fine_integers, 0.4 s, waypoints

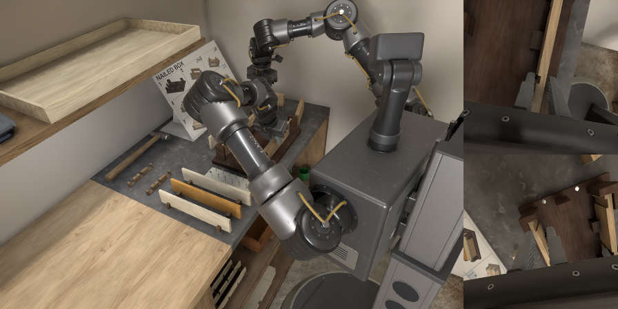R 611 -230 951, 7 -4 -100, -100 -6 -7, 19. L 460 -124 866, 9 -41 -91, -98 -21 -1, 20. Base. Camera -153 655 1589, 58 -53 -62, -72 -69 -9
61063,-23019,95119,-22739,21400,-1235,1933,45967,-12382,86625,22004,-17828,4918,1960,0,0,0

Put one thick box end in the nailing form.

61336,-23590,95119,-23258,20942,-1495,3133,45967,-12382,87225,22081,-17882,4842,2653,2,0,-1
